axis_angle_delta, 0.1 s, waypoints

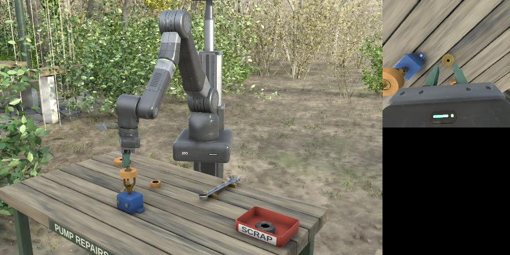R 541 -219 103, -2 -13 -99, -91 -40 7, 36. Base. Camera 1723 226 570, -95 -16 -25, -17 99 -1

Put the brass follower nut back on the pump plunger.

position: -0.9 -0.4 -4.1; rotation: 0.98 -0.11 -0.14 1.2
base: 0.0 0.0 0.0
